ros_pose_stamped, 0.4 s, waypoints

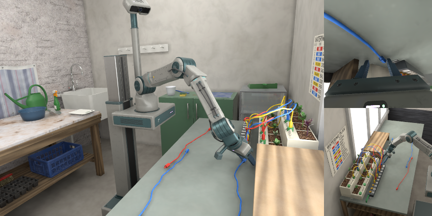R 680 -235 17, 40 50 -77, -78 63 1, 52. Base. Camera 718 -1151 472, -42 88 -23, 91 42 -6
pose: {position: {x: 0.6799, y: -0.2347, z: 0.0172}, orientation: {x: -0.404, y: 0.849, z: 0.150, w: 0.306}}
gripper: {position: 0.0516}
base: {forward: 0.0000, left: 0.0000, turn_left: 0.000}

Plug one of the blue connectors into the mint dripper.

pose: {position: {x: 0.6775, y: -0.2368, z: 0.0221}, orientation: {x: -0.404, y: 0.849, z: 0.149, w: 0.305}}
gripper: {position: 0.0552}
base: {forward: 0.0000, left: 0.0001, turn_left: 0.000}
